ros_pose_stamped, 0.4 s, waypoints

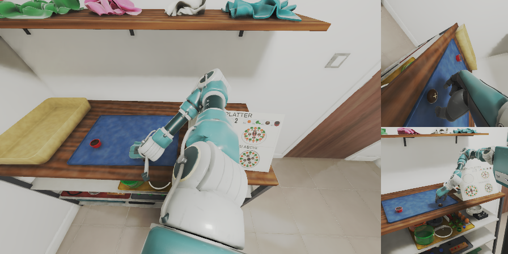R 383 -343 51, 7 -41 -91, 98 18 -1, 31, tips 15 15 124, 15 78 125, 7 43 74, -10 40 65, -21 39 59. Base. Head -76 48. Camera 71 -82 639, 16 -65 -75, -97 -24 0
pose: {position: {x: 0.3832, y: -0.3432, z: 0.0506}, orientation: {x: 0.626, y: 0.749, z: -0.141, w: 0.162}}
gripper: {position: 0.0312}
thumb: {thumb_x: 0.0147, thumb_y: 0.0146, thumb_z: 0.1243}
index: {index_x: 0.0147, index_y: 0.0784, index_z: 0.1254}
middle: {middle_x: 0.0066, middle_y: 0.0433, middle_z: 0.0739}
ring: {ring_x: -0.0100, ring_y: 0.0397, ring_z: 0.0655}
little: {little_x: -0.0214, little_y: 0.0392, little_z: 0.0595}
base: {forward: 0.0000, left: 0.0000, turn_left: 0.000}
head: {pan: -1.325, tilt: 0.837}

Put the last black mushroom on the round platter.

pose: {position: {x: 0.3823, y: -0.3413, z: 0.0154}, orientation: {x: 0.621, y: 0.754, z: -0.140, w: 0.162}}
gripper: {position: 0.0339}
thumb: {thumb_x: 0.0147, thumb_y: 0.0126, thumb_z: 0.1243}
index: {index_x: 0.0147, index_y: 0.0804, index_z: 0.1254}
middle: {middle_x: 0.0066, middle_y: 0.0433, middle_z: 0.0735}
ring: {ring_x: -0.0100, ring_y: 0.0397, ring_z: 0.0654}
little: {little_x: -0.0212, little_y: 0.0391, little_z: 0.0589}
base: {forward: -0.0001, left: 0.0000, turn_left: 0.000}
